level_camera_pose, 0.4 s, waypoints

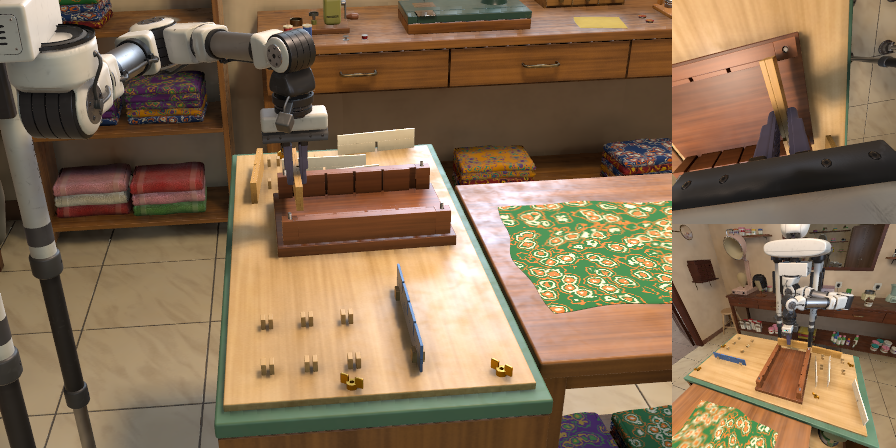R -84 621 1364, 0 100 0, -99 0 -11, 11. Base. Camera 743, -1 46 89, 100 2 0
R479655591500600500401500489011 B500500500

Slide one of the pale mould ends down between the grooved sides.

R479656591500600500401500490000
